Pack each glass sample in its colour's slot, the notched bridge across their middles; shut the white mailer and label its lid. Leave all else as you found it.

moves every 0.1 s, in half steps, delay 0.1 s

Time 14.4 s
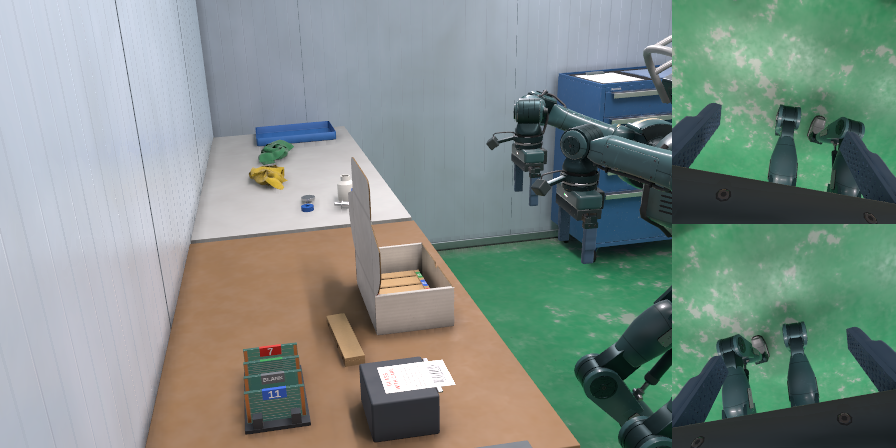C519 R612630644500600500496499600110e639587714 L612626551499600500496500600110e660583494

hold
R500496500 L500496500
R500488500e500488500 L500488500e500488500
R500476500e500476500 L500476500e500476500
R500466500e500464500 L500464500e500464500
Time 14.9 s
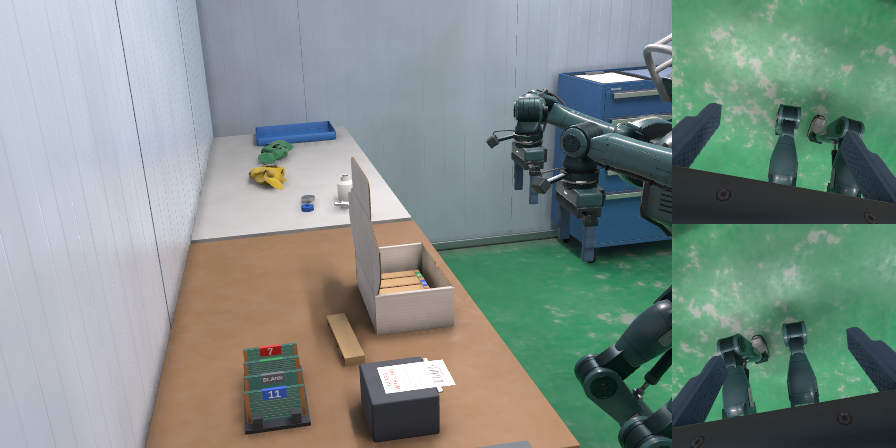C519 R612628644500600500496500600110e639586714 L612625551499600500496500600110e660583494

R500456500e500458500 L500456500e500458500
R500446500e500452498 L500446500e500452502
R500450500e500454498 L500450500e500454500
R500454500e500456500 L500454500e500456500
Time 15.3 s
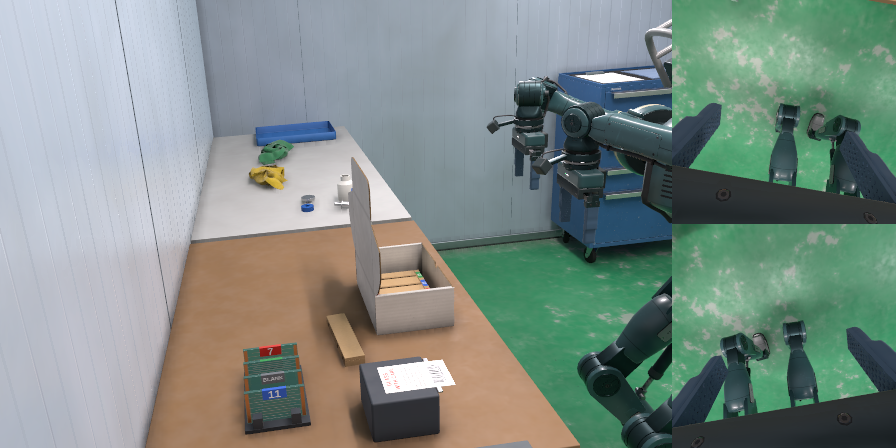C519 R612618644500600500496500600110e639577713 L612615551499600500496500600110e660574494

R500456500e500456500 L500456500e500456500
R500456500e500456500 L500456500e500456500
R500456500e500456500 L500456500e500456500
R500460500e500458500 L500460500e500458500
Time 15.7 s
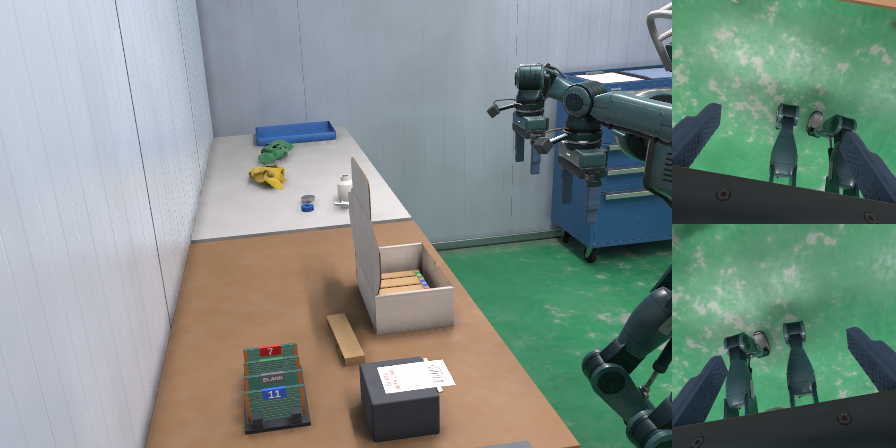C519 R612609644500600500496500600110e639568713 L612605551499600500496500600110e660565494

R500460500e500458500 L500460500e500458500
R500458500e500458500 L500458500e500458500
R500456500e500458500 L500456500e500458500
R500458500e500458500 L500460500e500458500
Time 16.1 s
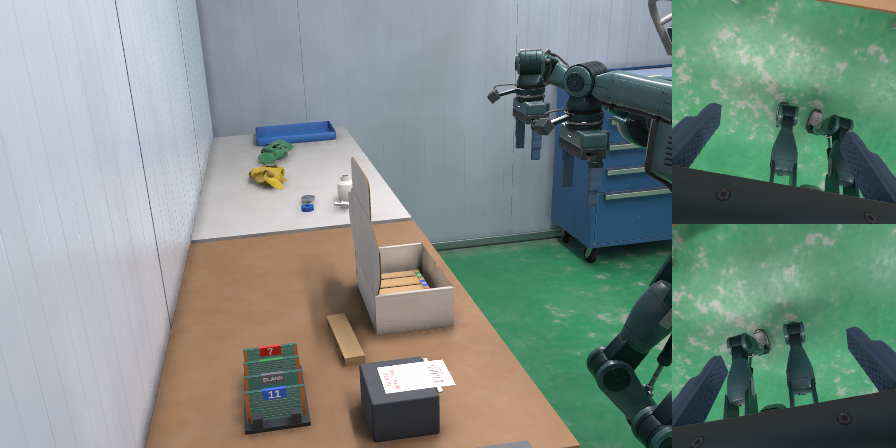C519 R612600644500600500496500600110e639559713 L612596551499600500496500600110e660556494

R500458500e500458500 L500460500e500458500
R500460500e500458500 L500460500e500458500
R500460500e500460500 L500458500e500460500
R500462500e500460500 L500460500e500460500
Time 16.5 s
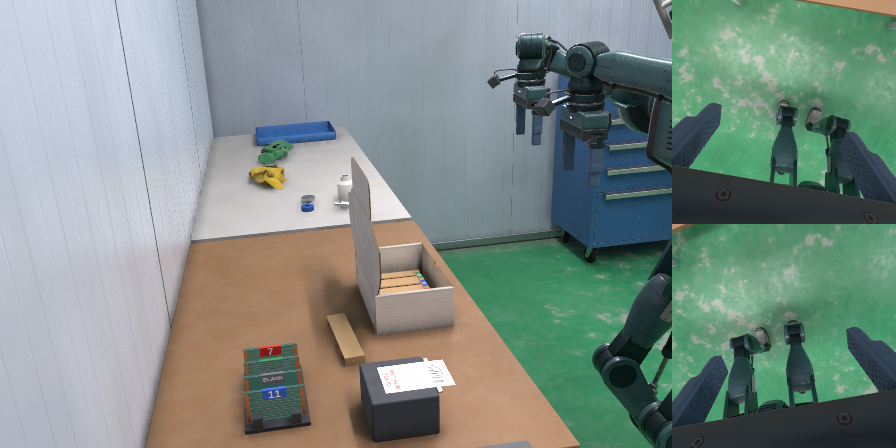C519 R612592644500600500496500600110e639550713 L612588551499600500496500600110e660547494

R500464500e500462502 L500464500e500462500
R500474500e500464502 L500474500e500464498
R500486500 L500486500e500478498
hold
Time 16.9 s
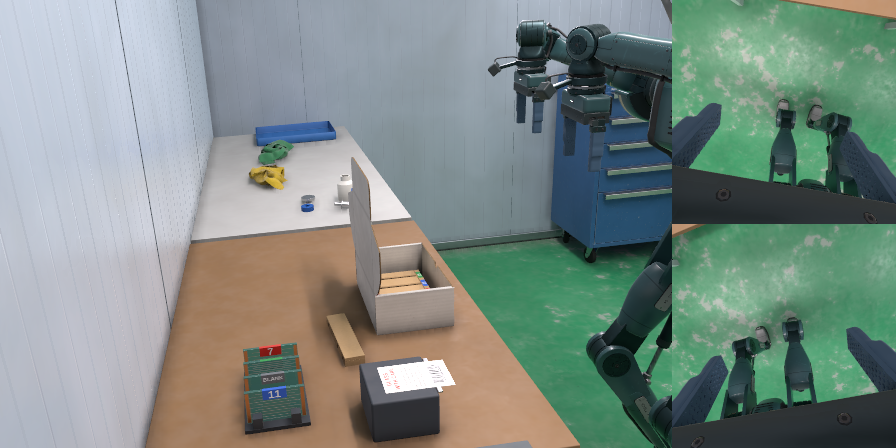C519 R612585644500600501496499600110e639542713 L612581551499600500496500600110e660539494

hold
hold
hold
hold
R508508503493516489460 L494510495506480497460
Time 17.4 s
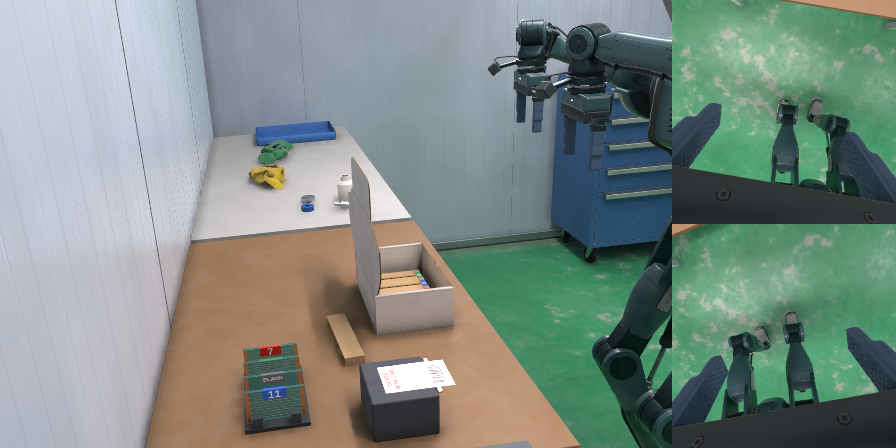C519 R612585644500600500496499600110e639541714 L612581551499600500496500600110e660538494

R517518508484534476460 L489524491515458492460
R527526509474556461460 L481540486522434484460
R533526508469570450465 L478550483527416477460
R532520503468576444500 L478558483529406473460e517534478
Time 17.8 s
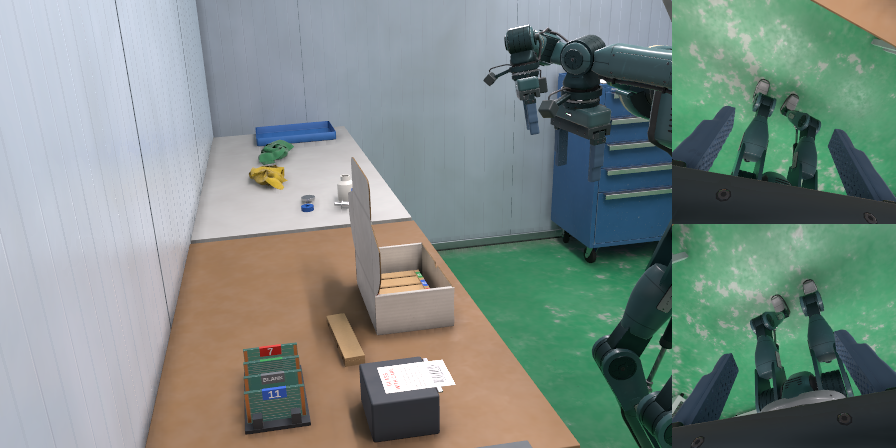C519 R616589646517597484526511596085e641546718 L609587549505599513461490592082e661541492

R526512499470578440500 L477558485529406471460e518532478
R519504496470578438500 L477556489528406469461e514536481
R510496497470576438500 L475556493528406467500e514536483
R502492498473574437500 L474556499530408465500e518532484
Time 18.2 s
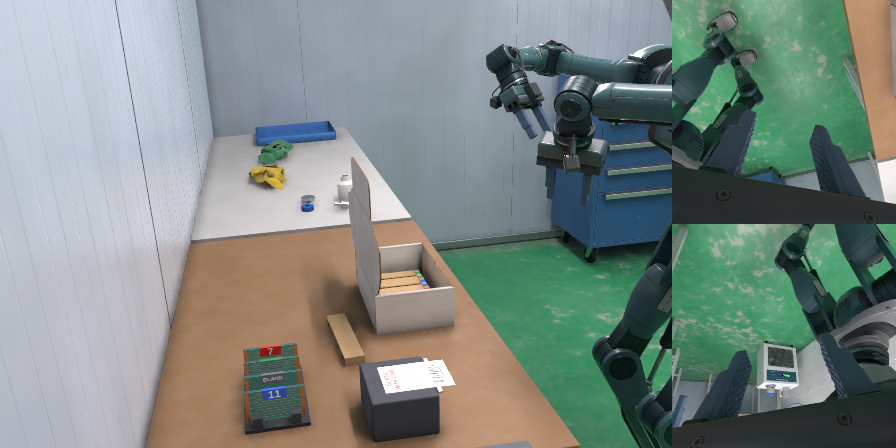C519 R621591645537577448577506563064e649555729 L604599547509592539410490543046e664549488

R494486499473574435500 L472550503532410463500
R486484502473572435500 L467546506534412461500
R477482508471570432500 L463542510537412460500
R470482513469568432500 L458538516539414460500
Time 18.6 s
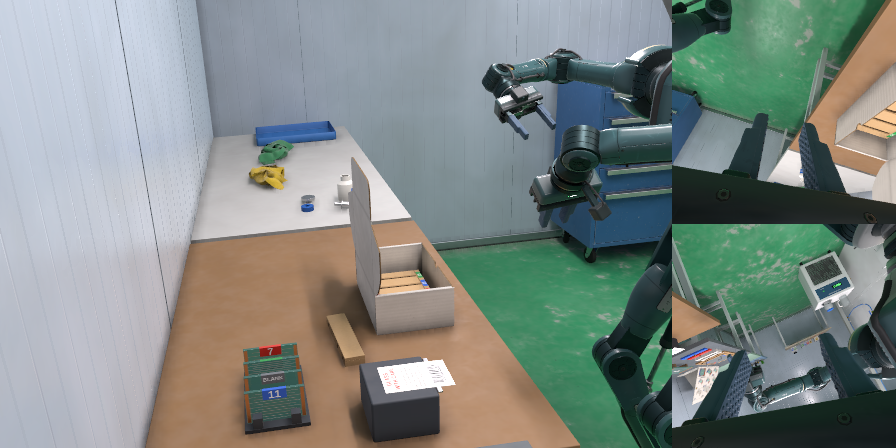C519 R620589646529547417594471517064e661562737 L598609548499578563403515480030e667556485

R464484518469568430500 L454532517541416458500
R457488524467566430500 L450526519543416458500e504522496
R453490529467566430500 L444520518547416461500e500518500
R450496535465564430500 L440516518548418461500
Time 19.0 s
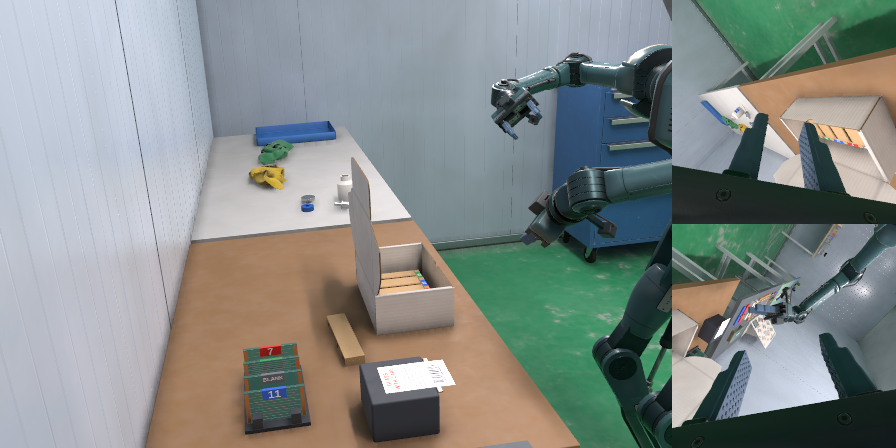C519 R612586650499518402569428487064e674566742 L587616551476559577440554441030e668562484

R450502537465564430500 L436514513548420461500
R450510537466564428500 L433514509550420461500
R452518537466562428500 L433516505550420461500
R454530535468562426500 L438520499548420461500
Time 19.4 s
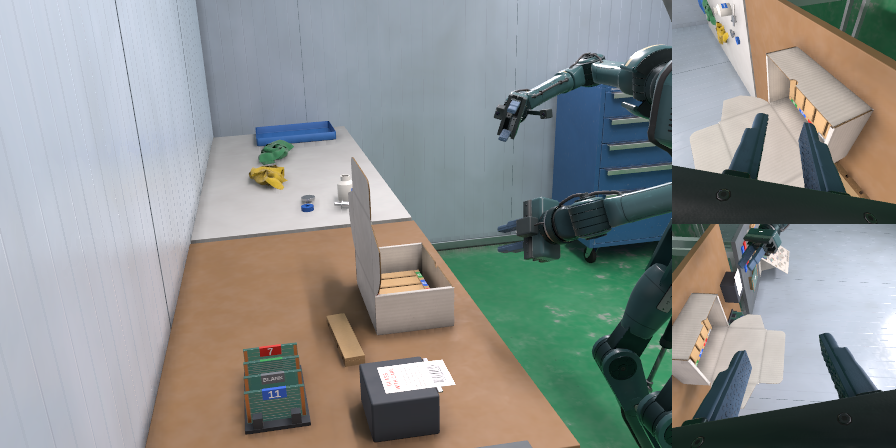C519 R602587657458505409516402488064e686567745 L574619553446542573496585447030e667567484

R458540532472562425500 L443526492547418459500
R465552526476560421500 L453536487545418457500
R471560525479560419500 L462544480541418454500
R479566526483560420500 L475552475538418450500
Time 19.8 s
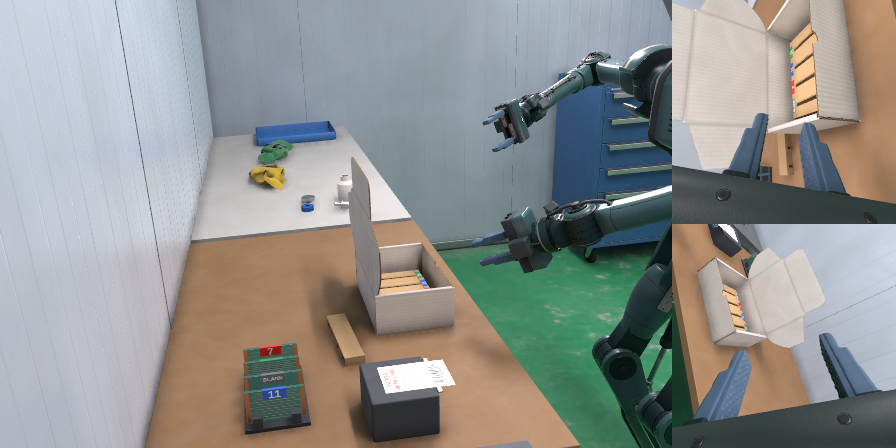C519 R594596664429521433461409513064e690566745 L563625551423542547544590491030e663571486

R487572529485560420500 L487554470534418447500
R496574534487560420500 L502558466532418447500
R504572537489564420500 L510554463530418447500
R514564540489566420500e441496490 L518546460530416447500
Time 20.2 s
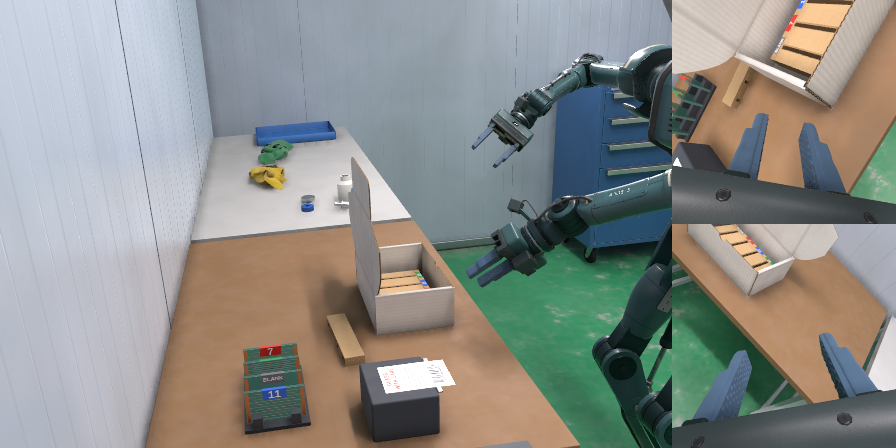C519 R592611670428558462431445547064e684567745 L561637545425564515563564545030e655570492

R524556539490568424500e439492485 L521534458530416447500
R534546538492572427500e441492486 L519520456531414453500
R541538533494574427500e442496482 L515506455533412459500
R548522525496574429500e440492479 L507490452534410465500
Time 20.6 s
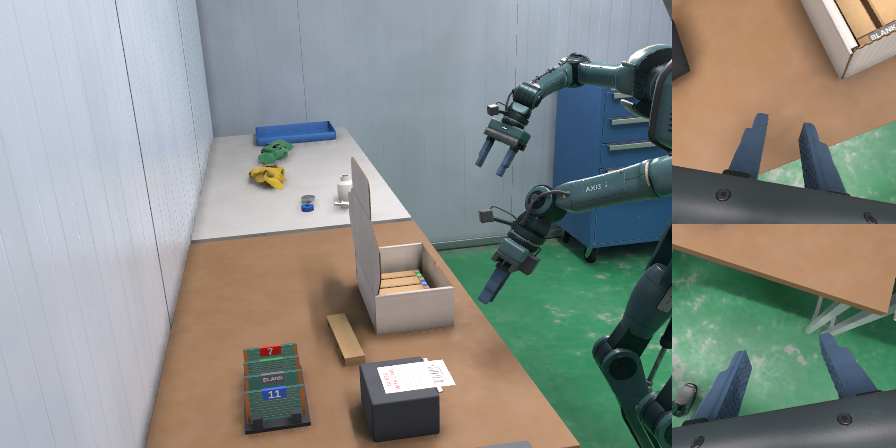C519 R597621678455589487446485583064e673566742 L565644536451587493538528588030e648569497

R552510520499572434500e446490476 L499480452535412472500e493496509
R547500513502560446500e456490479 L495480457530426479500e493498507
R536496506504544460500 L494484467521446488500
R520496502502524478500 L494488483511472495500
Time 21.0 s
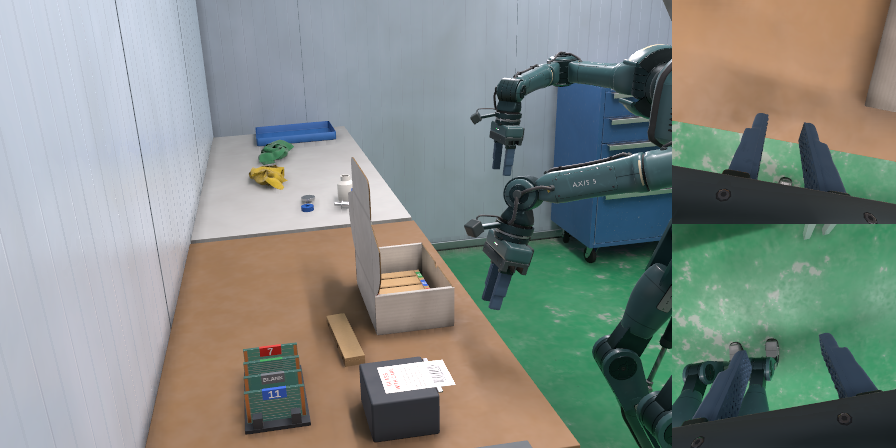C519 R607623682493600499488500599064e662564738 L565640527473596493485503599030e646568500

L499494494504490498500
R500500500500502498500
hold
hold
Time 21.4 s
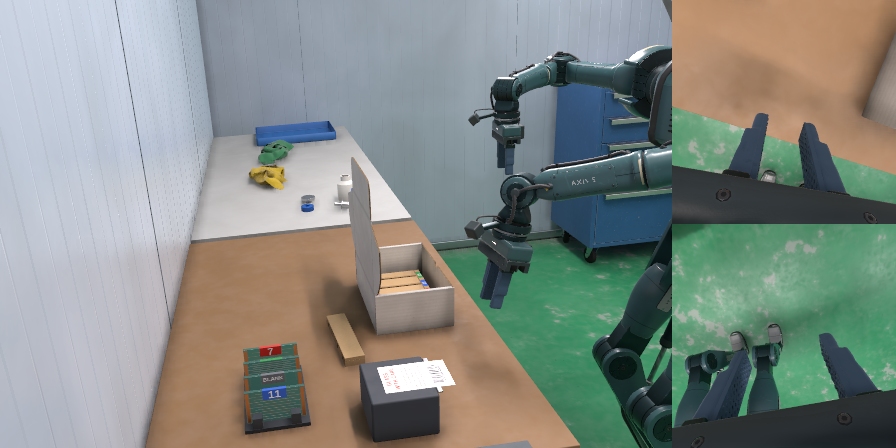C519 R608623682500600500496500600064e660564736 L564639526475597494477500597030e645568500

hold
B505502499
B513506498
B522511497
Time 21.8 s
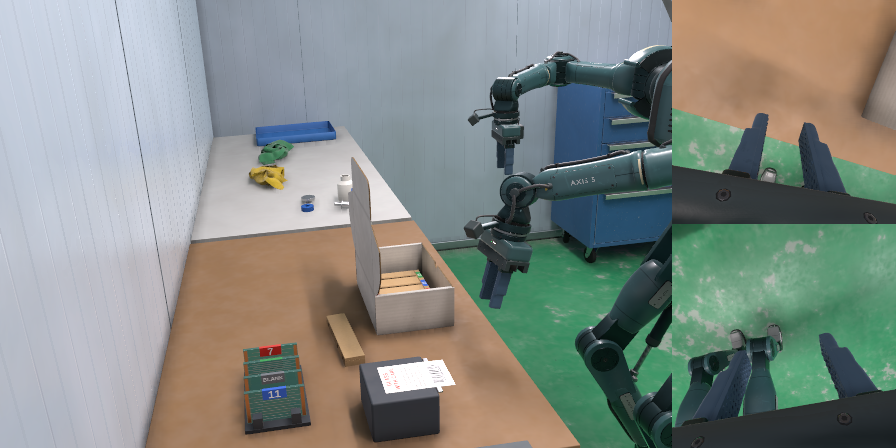C519 R608622681500600500496500600064e659564736 L563638525475597494477500597030e645568500

B531515496
B540519495
B547523494
B553526493
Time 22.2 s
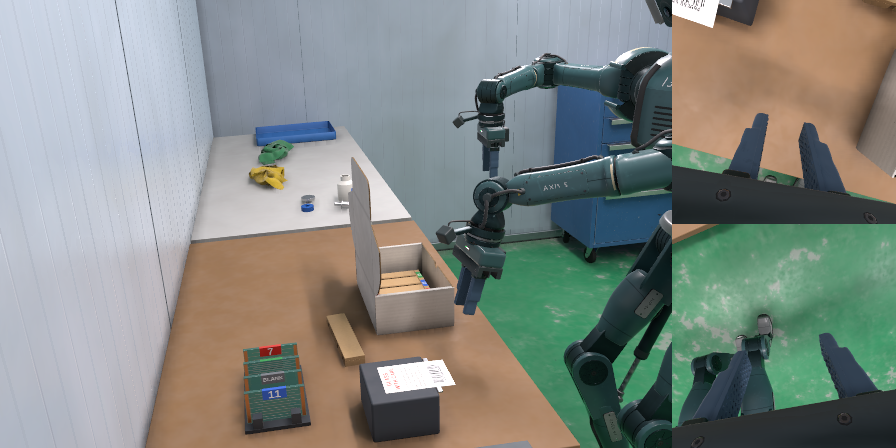C519 R595623675500600500497500600064e649564730 L548639520474597494478500598030e632568494

B557528492
B561529492
B563530492
B564530492
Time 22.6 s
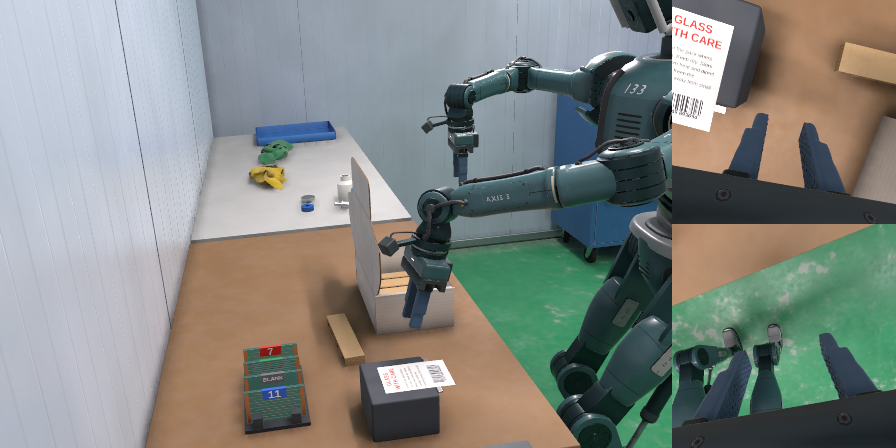C519 R572623665500600500499500600064e628564719 L522639511474597495480500598030e606568484

B563530491
B561529491
B558528492
B553526493
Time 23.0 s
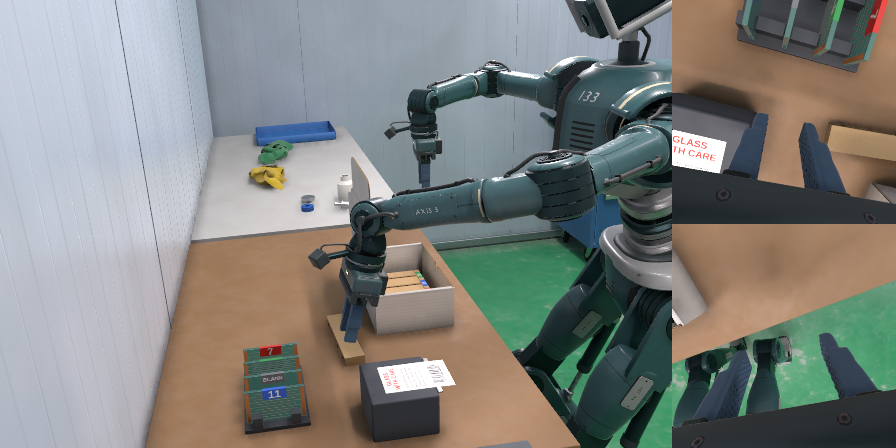C519 R548623655500600500502500600064e605564708 L494639502475597496483500599030e577568473

B547523494
B539519495
B531515496
B523511497
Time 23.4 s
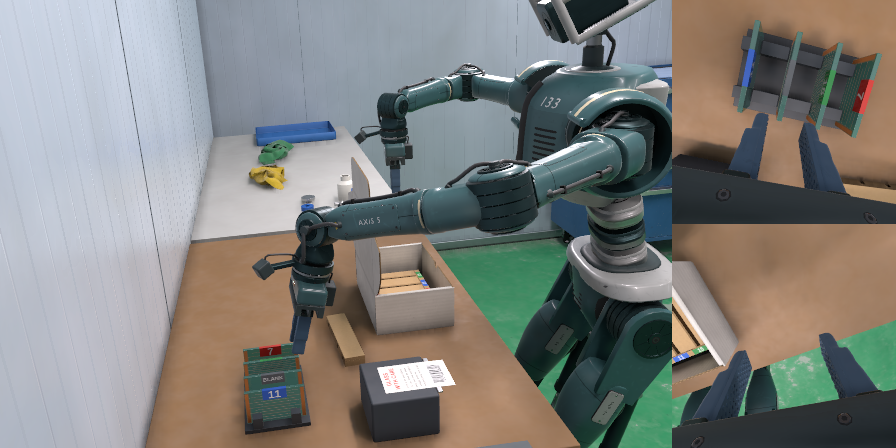C519 R530623648500600500504500600064e587564699 L474639495475597496485500599030e555568465

B514506498
hold
hold
hold
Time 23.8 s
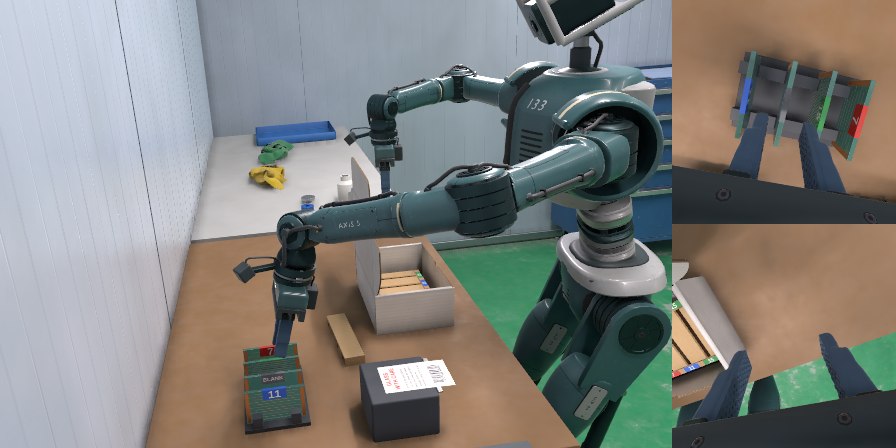C519 R525623646500600500504500600064e581564696 L468639494475597496485500599030e547568462

hold
hold
hold
hold
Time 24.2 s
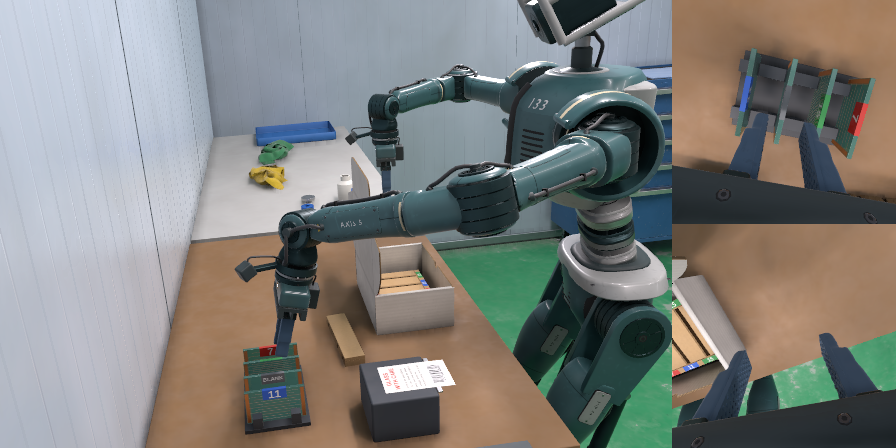C519 R526623646500600500504500600064e581564696 L468639494474597496485500599030e547568462

L494516499
L486536498
L476556497
L472566497
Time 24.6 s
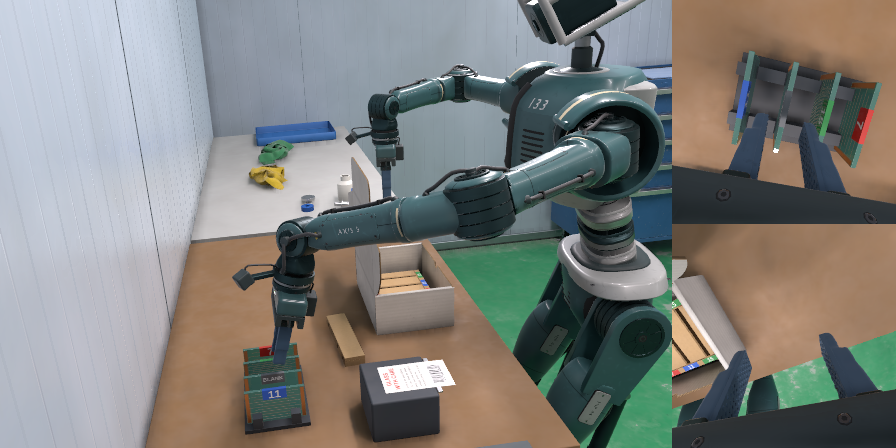C519 R526623646500600500504500600064e581564696 L467644494475597496485500599030e546570464

L478560498
L486546498
L492524499
hold
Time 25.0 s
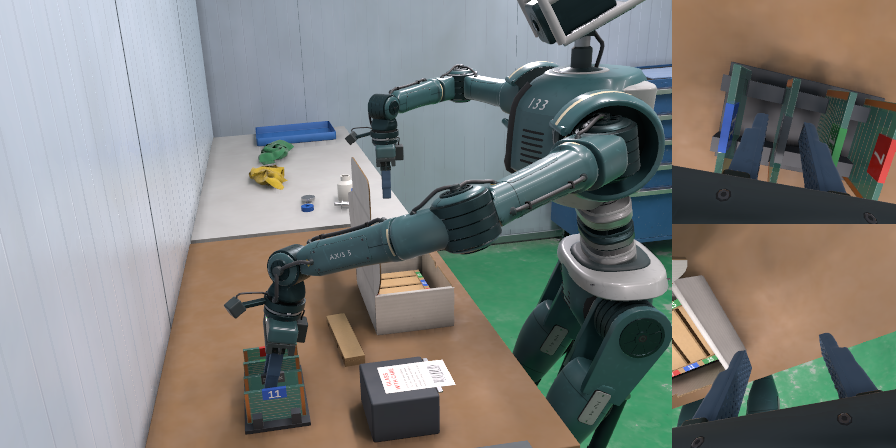C519 R525623646500600500504500600064e581564696 L462655494475597496485500599030e543577470

hold
L500500500500500500470
L500500498
hold
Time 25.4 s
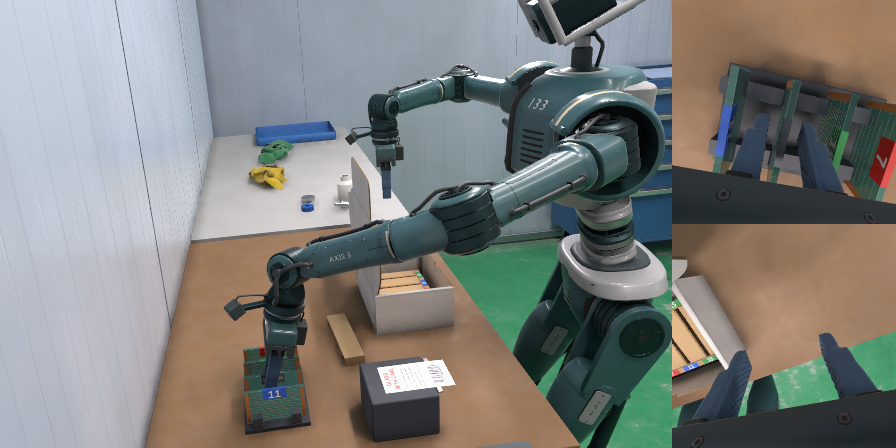C519 R526623646500600500504500600064e581564696 L462655494474597496485500599023e543578470

hold
hold
hold
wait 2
L500484500
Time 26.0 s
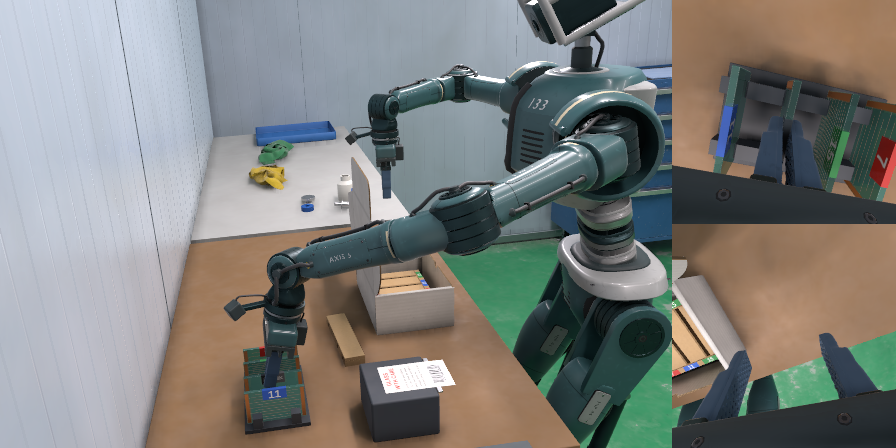C519 R525623646500600500504500600064e581564696 L462655493474597497485500599005e543578470

L502466500
L506444503e504464484
L515432506
L539424512
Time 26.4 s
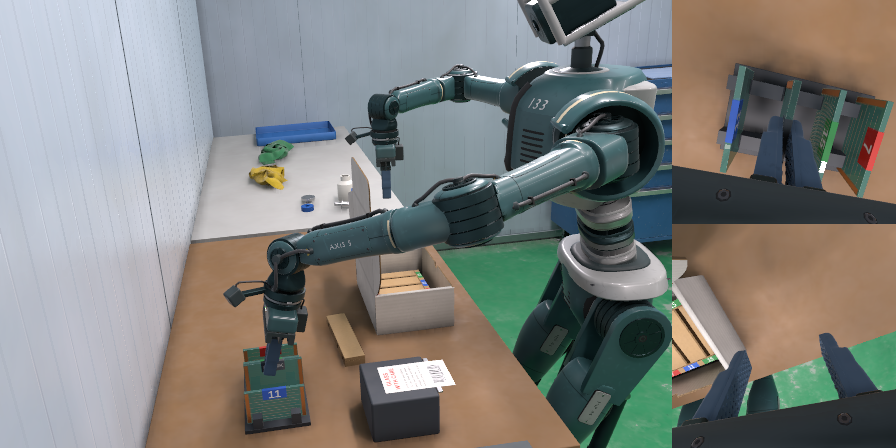C519 R525623646500600500504500600064e581564696 L463647494474597496485500599005e543574468

L564428519
L586448525
L595470528
L601486529
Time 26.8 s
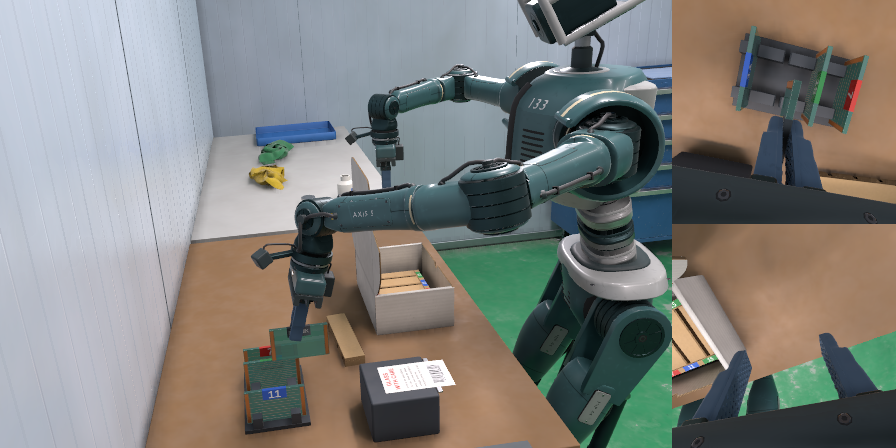C519 R526623646500600500504500600064e581564696 L477635498474596496485500599005e550566459

L603494529e542488462
L605496530e540490466
L605498532500502498500e537494470
L605498532e533500475
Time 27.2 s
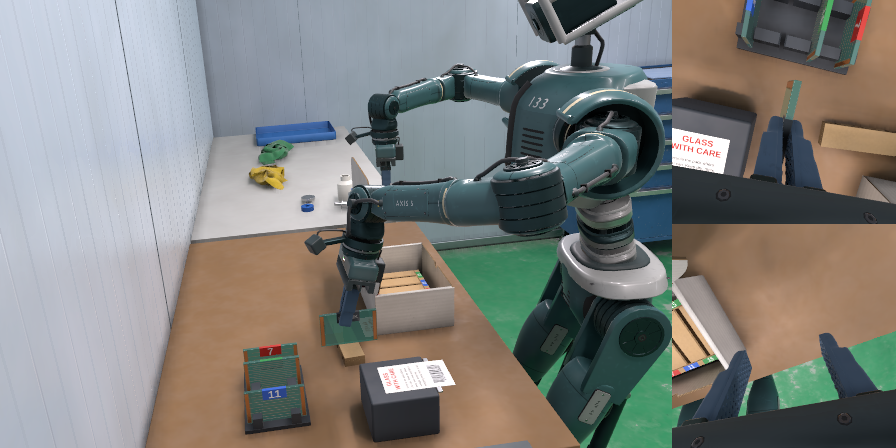C519 R526623646500600500504500600064e581563696 L499633504474596496485500599005e559564450

L605496530e528500481
L605496532
L603496533
L596498545
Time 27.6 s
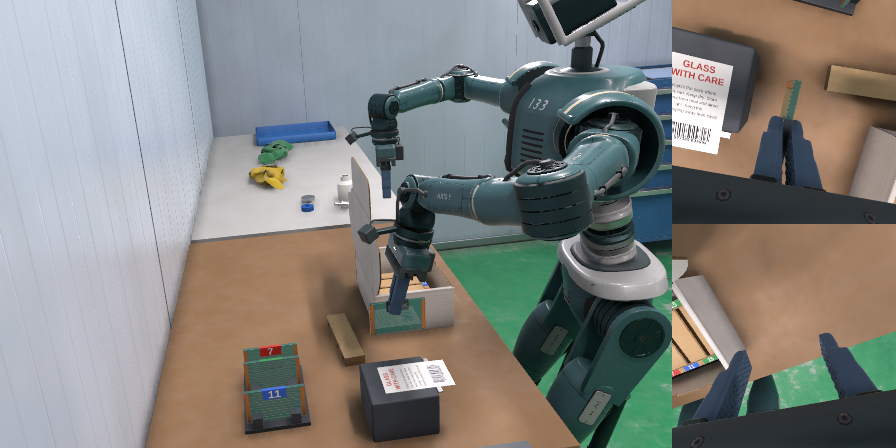C519 R526623646500600500504500600064e581564696 L521632510474596496486500599005e566564446

L584498561
L558498581e430500555
L532500596e407498578
L507502605e401504598
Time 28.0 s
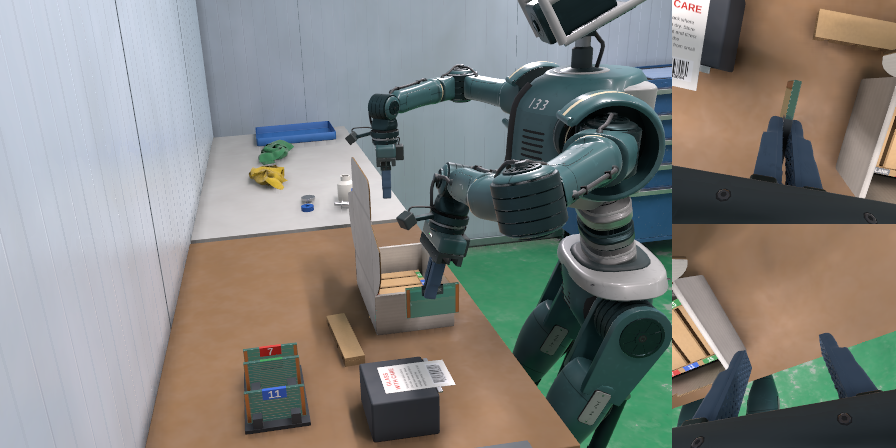C519 R526623646500600500504500600064e581564696 L536632524474597496486500599005e559565450

L492502608e412506607
L486502607500502500500e426508611
L484502607e440510612
L486504607e450508609
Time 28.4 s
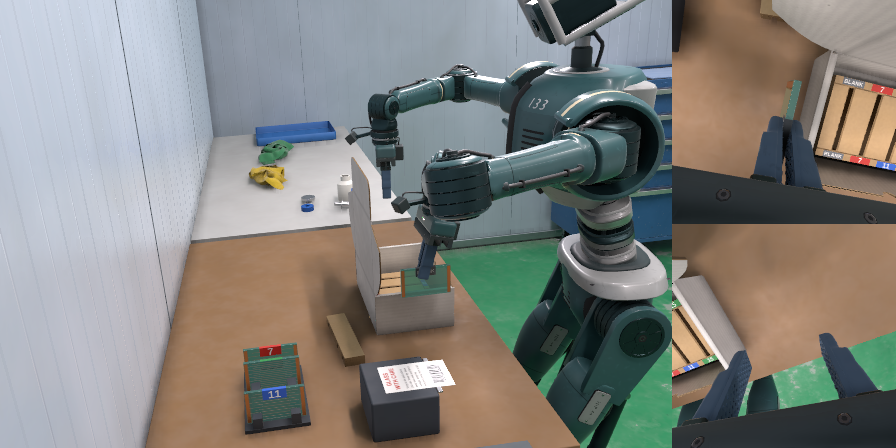C519 R525623646500600500504500600064e581564696 L535632546475597496486501599005e541566472

L485504605
L489502585
L491500561
L497502532
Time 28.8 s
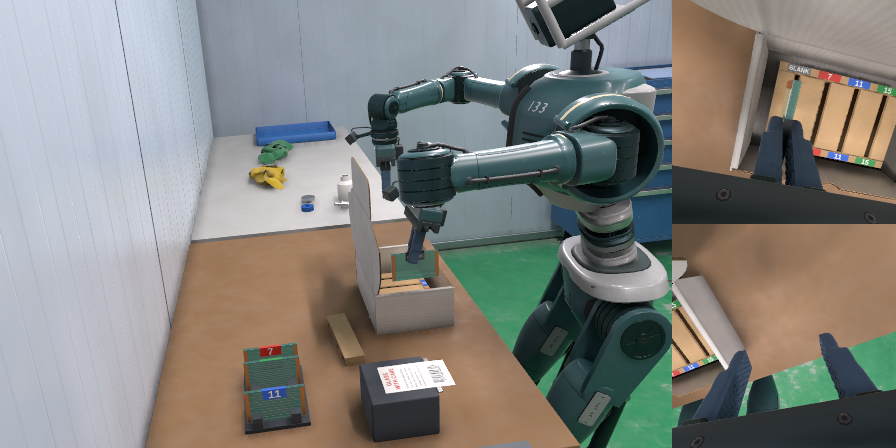C519 R525623646500600500504500600064e581565696 L532633566475597496487501599005e532568494

hold
hold
hold
hold
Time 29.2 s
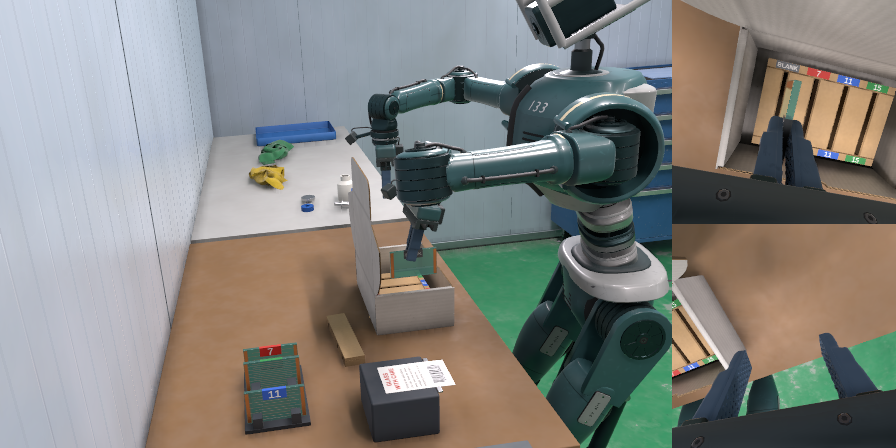C519 R525623646500600500504500600064e581565696 L532633569475597496487500599005e531568498

L490516495
L483534492
L483554492
L488560497
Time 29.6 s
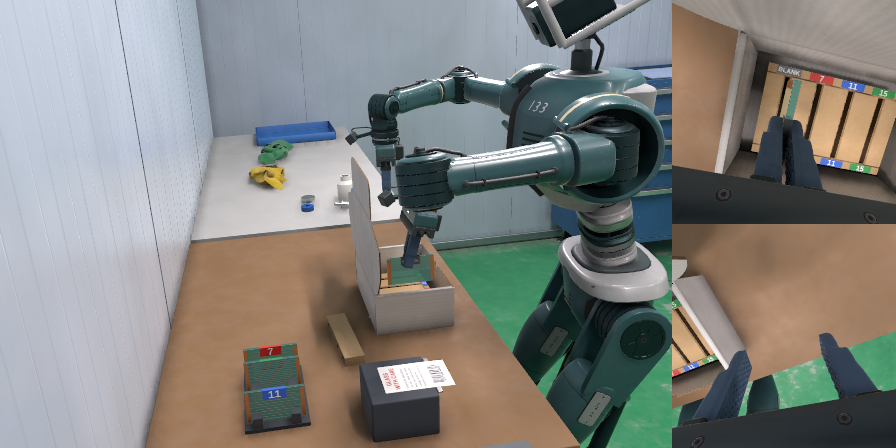C519 R525623646500600500504500600064e581565696 L530638568475597496487500599005e532570497

L496556498
L498546500
L500538500
L500532500e501514506
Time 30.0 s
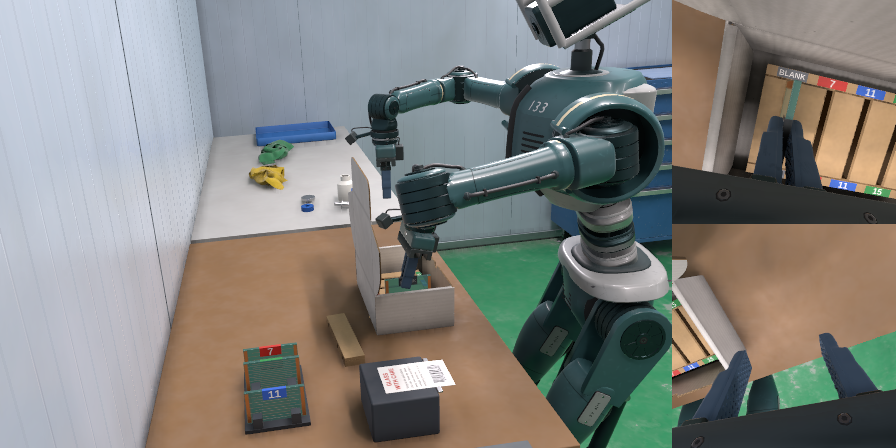C519 R525623646500600500504500600064e581565696 L528649567475597496487500599005e532577497

L502530498e501512506
L502528500e502512504
L500518500
hold
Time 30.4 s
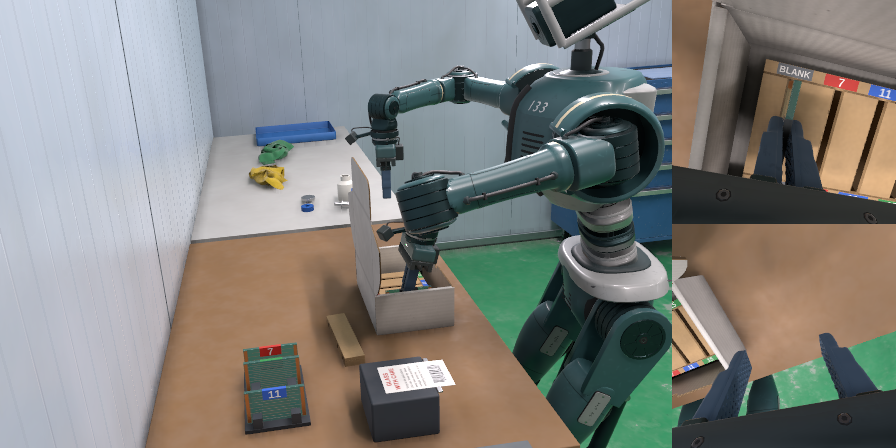C519 R525623646500600500504500600064e581565696 L529655567475597496487500599005e533580498

hold
hold
L500502500500500500525
hold
hold
